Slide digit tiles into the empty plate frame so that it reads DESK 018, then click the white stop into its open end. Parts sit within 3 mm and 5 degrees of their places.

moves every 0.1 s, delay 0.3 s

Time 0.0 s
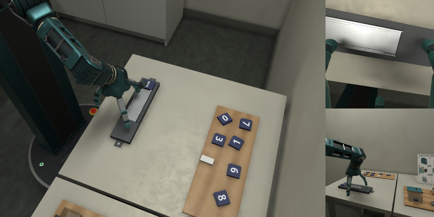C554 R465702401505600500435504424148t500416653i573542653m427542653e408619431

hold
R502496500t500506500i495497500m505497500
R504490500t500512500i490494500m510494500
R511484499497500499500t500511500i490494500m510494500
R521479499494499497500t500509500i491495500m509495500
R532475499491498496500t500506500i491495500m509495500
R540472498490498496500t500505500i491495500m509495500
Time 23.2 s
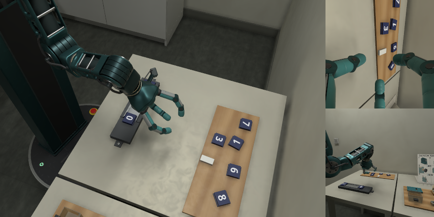C554 R512681372571565474539433437054t500464652i530517652m470518652e428654414

R547475500484485503500
R546473502483485504500
R546472505482484505500
R544472507481483508500
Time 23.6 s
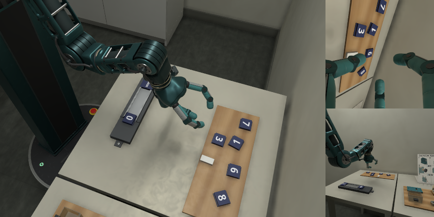C554 R532671371575562475552423464054t500464652i531518652m470518652e445647408

R542473508480483510500
R536476508479483512500
R528480506479484514500
R518486502480485517500
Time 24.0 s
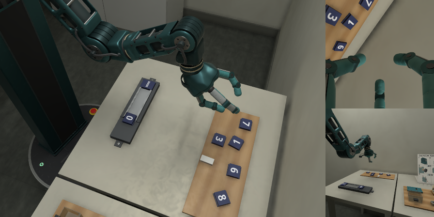C554 R551659373574564477565424501054t500464652i531518652m470518652e463635408

R509492498481486519500
R501499494484489519500
R495503492487492517500
R492505492491495513500
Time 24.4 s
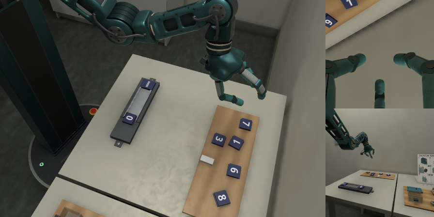C554 R559654374563573473577448537054t500464652i531518652m470518652e476624411

R492506493494497509500
hold
R498501499499500501500
hold
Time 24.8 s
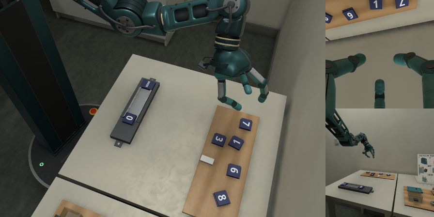C554 R556656371550580467581470550054t500464652i531518652m470518652e479620413

R500500500
hold
R500503500
R500509500e500509500
R500516500e500516500
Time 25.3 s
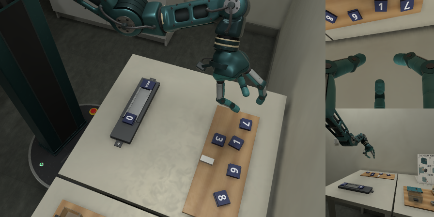C554 R556656370549580466582471550054t500464652i531518652m470518652e479620413

R500521500e500521500
R500525500e499522500
R500525500e500522500
R500523500e500521500
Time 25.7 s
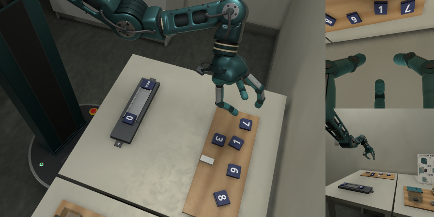C554 R556662370549580466582471550054t500464652i531518652m470518652e479625413

R500519500e500520500
R500520500e500520500
R500520500e500520500
R500520500e500520500
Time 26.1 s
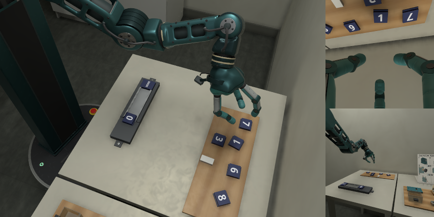C554 R556672370549580466582471550054t500464652i531518652m470518652e479634413

R500520500e500520500
R500520500e500520500
R500520500e500520500
R500519500e500520500
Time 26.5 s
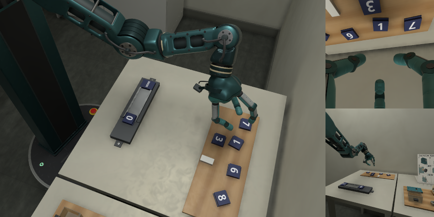C554 R556681370549580466582471550054t500464652i531518652m470518652e479643413

R500520500e500520500
R500519500e500520500
R500519500e501520500
R500515500e501520499
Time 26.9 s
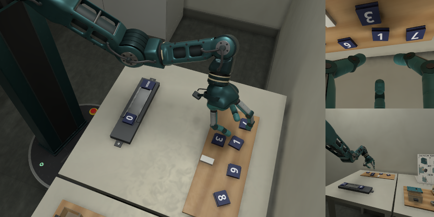C554 R556689370549580466582471550054t500464652i531518652m470518652e479652413

R500510500e501515499
hold
hold
hold
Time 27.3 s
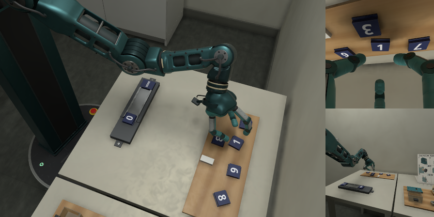C554 R556696370549580466582471550054t500464652i531518652m470518652e479659413

hold
R505506496
R511510493500499501500
R513513492
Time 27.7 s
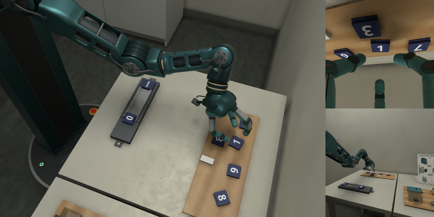C554 R556696370549580466582471550054t500464652i531518652m470518652e479660413

R512514493
R507514496
R502512498
R499510500
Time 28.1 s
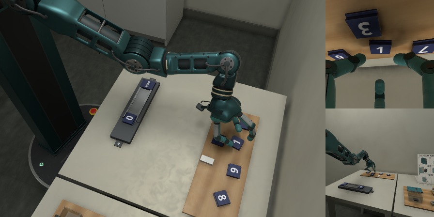C554 R561701368549581467581472551054t500464652i531518652m470518652e483653411

R499508500
R500507500
R501505500
R500505500i500500501
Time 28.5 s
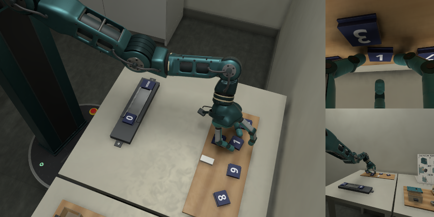C554 R561705367549581467581472551054t500465652i531518652m470518652e483653411

hold
hold
R501506500t500502500i499499500m502499500
R501508500t500508500i496498500m504498500
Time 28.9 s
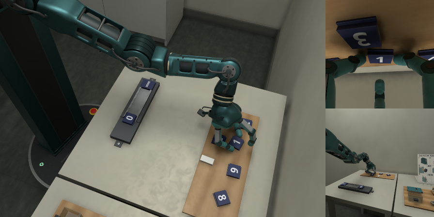C554 R561705367549580466581472551054t500465652i530517652m470518652e484652411

Rt500510500
Rt500504501i497498501m504498500
Rt500497500i502501501m504498500
R500506500m504498500
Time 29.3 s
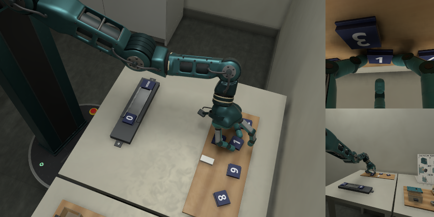C554 R562706367549580466581471551045t500471652i527516652m472516652e484652410

R500502500t500502500i499500500m501500500
R499497500t500506499i496497499m504498498
R499489500500500500500i495497499
R500483500
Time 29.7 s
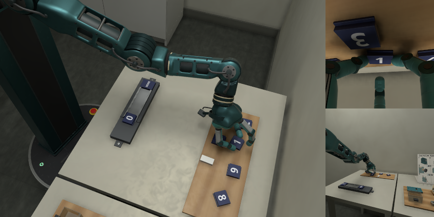C554 R562706367549580467581471551043t500470652i527516652m476514652e484652411

R500487500i494496499
Ri494496498
hold
hold
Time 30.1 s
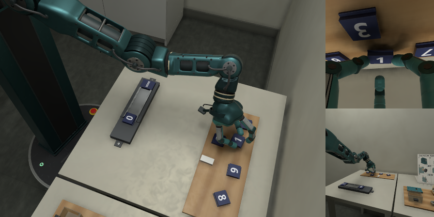C554 R562701367549580467581471551040t500472652i527516652m479512651e484652411

R500499500
R499495500e499496500
R500489500e499490500
R500485500t500503500m502499500e500484500
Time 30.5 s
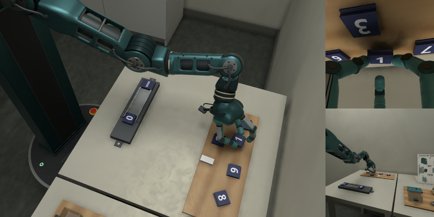C554 R562701367549581467581471551039t500472652i527516652m479512650e484652411

R500480500t500502500e500481500
R500504500t500499501i500500502m499501502e500498500
Rt500500501i499499501m500500501e500513500
Rt500502500i497498500m503499500
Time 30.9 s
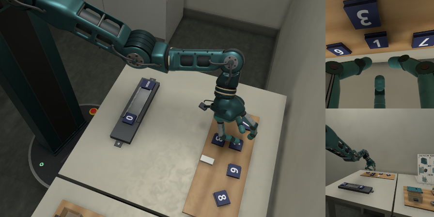C554 R562694367549580467581471551031t500477651i522513650m480511650e484646411

Ri496498499m504498499
Ri496498499m504498499
R499501500500499500500m502499499
R499502499500496500500t500496500i503502500m497502500
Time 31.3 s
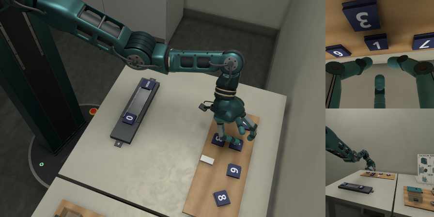C554 R562698367549580467581471551027t500478652i520511651m482511651e484650411

R499503498500492500500t500490501i509505502m490506502
R499503497500489500500t500487501i512507502m487508502
R499505498500489500500t500490501i510506501
R500506498500491500500
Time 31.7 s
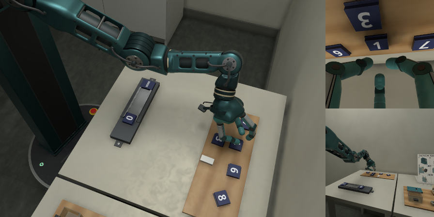C554 R562698367551580470578471556032t500475652i521512651m480512651e482652410

R500509499499493500500
R500510499
R500511500
R500510500
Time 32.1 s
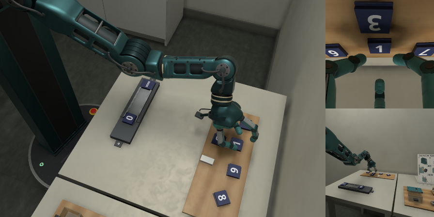C554 R562701366555580477570472566054t500465653i530518652m470517653e479656409

R500508500
R500507500
R500504500
R499504500501500500500
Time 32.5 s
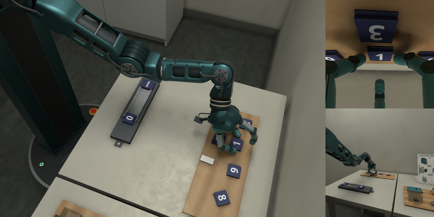C554 R562705366555580477569472566054t500465653i531518652m470517653e479657409

Ri500500501
hold
hold
R500505501t500503500i498499500m504498500
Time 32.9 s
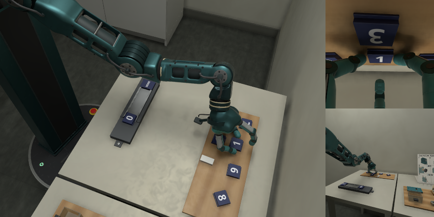C554 R562705366555580477569471566053t500465652i530518652m470517653e479657409

R500507501t500505500i496498500m505497500
hold
R500506501t500504501i497498501m505497500
Rt500501500i499500500m501499499
R500505501t500503499i495497499m505497498
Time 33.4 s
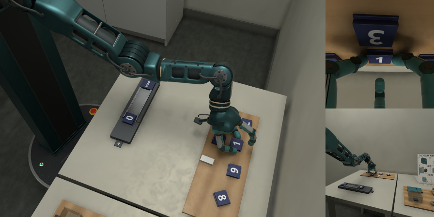C554 R562706366555580477569471566045t500469652i527516652m474515653e479657409

R500502501t500504498i495497498
R500497501t500505499i494497499m505497499
R500489500
R500482500
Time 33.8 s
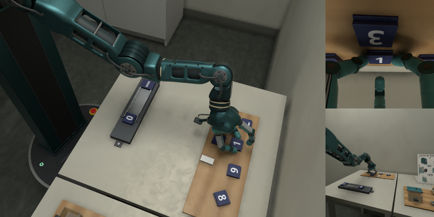C554 R562706366555580477569471566041t500470652i526515652m478513651e479657409

R500486500500501500500
R500495500
hold
hold
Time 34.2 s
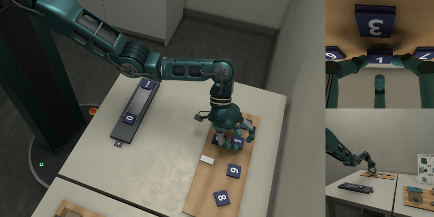C554 R562701366555580477569471566038t500470653i526515653m481511651e479656409

hold
R500497500
R500492500e500492500
R500486500e500485500
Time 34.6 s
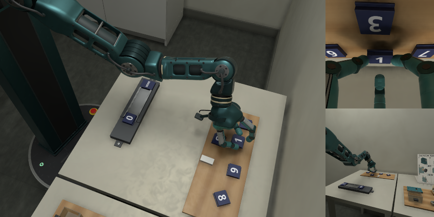C554 R562701366555580477570471566038t500470653i526515653m481511651e479656409

R500481500e500480500
R499477500e500479500
R500472500e500478500
R500475500e500479500
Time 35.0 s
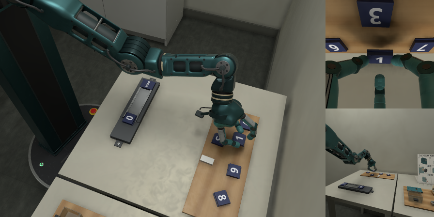C554 R562695366555580477570471566038t500470653i526515653m481511651e479651409

R500478500e500479500
R500480500e500479500
R500481500e500479500
R500480500e500479500
